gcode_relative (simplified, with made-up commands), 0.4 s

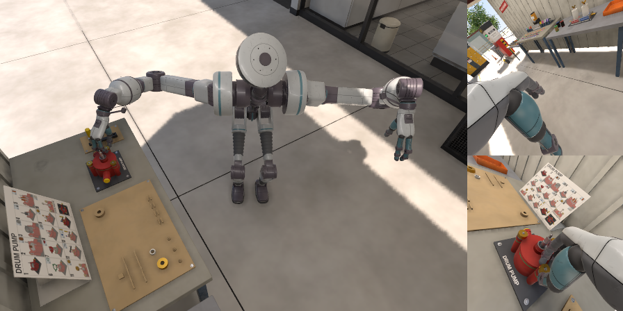R 340 -794 99, 4 -2 -100, 90 -44 4, 17, tips 22 39 152, 33 76 154, 8 76 153. L 508 568 259, 0 0 -100, -100 0 0, 119, tips 21 14 152, 30 -130 154, 6 -130 154. Base. Camera 1401 -153 1230, -66 1 -75, 2 100 0

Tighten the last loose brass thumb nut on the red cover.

T1 G91 G1 X-0.2 Y0.2 Z-0.6 A0.0 B0.0 C-4.0 S2.2
T1 M100 (thumb) -2.2 -6.7 3.6
T1 M100 (index) 0.2 2.5 1.6
T1 M100 (middle) 0.0 3.5 1.6
